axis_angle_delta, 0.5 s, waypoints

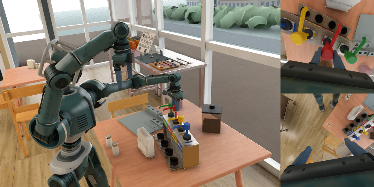R 406 -94 1466, 0 0 -100, 0 100 0, 110. L 524 400 1098, 0 0 -100, -64 77 0, 35. Base. Camera 788 -996 1804, -31 87 -38, 95 30 -8

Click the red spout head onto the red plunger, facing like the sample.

right position: 0.0 0.0 0.0
left position: 0.0 0.0 -1.2; rotation: 0.10 -0.04 -0.99 0.1; gripper: 2.8
base: -0.1 0.0 0.0
